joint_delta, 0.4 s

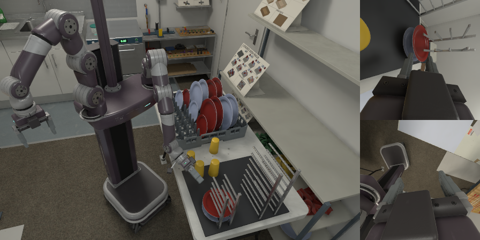R joints 75 -4 6 126 0 52 -75, 127 -447 439, 0 -1 -100, 0 -100 1, 94. L joints -27 50 80 29 36 -48 51, 574 32 126, 91 2 -42, 39 -43 82, 36. Torso joints 804. Base. Camera 955 -538 1083, -52 56 -65, 72 70 3

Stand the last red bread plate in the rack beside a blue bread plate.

L478630484407487419684500 B500500500
